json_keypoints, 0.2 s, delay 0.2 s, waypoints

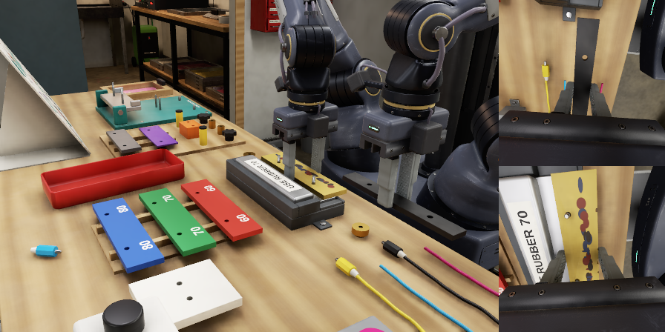R 327 -12 905, -1 0 -100, -100 -3 1, 50. L 334 216 958, -1 0 -100, -100 -2 1, 25. Base. Camera 786 613 1243, -44 -80 -40, -88 48 1
{"right": {"points": [327.3, -11.9, 1025.0, 361.7, -11.0, 904.8, 291.4, -13.0, 905.2]}, "left": {"points": [334.4, 216.5, 1078.3, 311.2, 216.0, 958.4, 356.3, 216.9, 958.2]}, "base": [0.0, 0.0, 0.000]}

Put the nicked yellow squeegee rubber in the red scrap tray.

{"right": {"points": [326.1, -12.6, 1024.7, 355.8, -11.7, 904.6, 295.4, -13.4, 904.8]}, "left": {"points": [333.5, 217.1, 1078.6, 323.1, 216.7, 958.7, 343.1, 217.3, 958.6]}, "base": [0.0, -0.1, 0.000]}
